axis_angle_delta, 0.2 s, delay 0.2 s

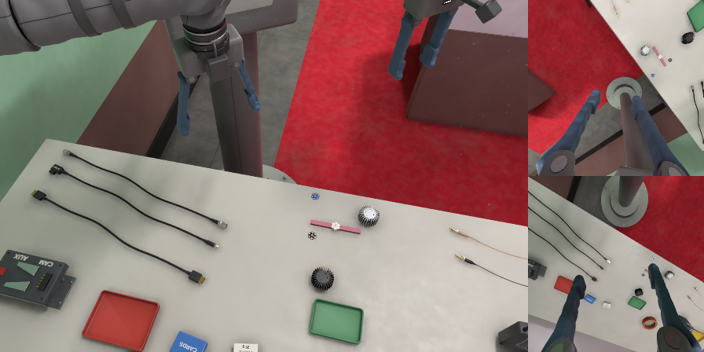R 400 -115 296, 0 0 -100, -13 99 0, 124. L 409 270 313, 0 -1 -100, 14 -99 1, 62. Camera 913 -186 820, -55 16 -82, 31 95 -2

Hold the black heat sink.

left position: 0.7 -3.9 -1.2; rotation: -0.58 0.18 0.79 12.3
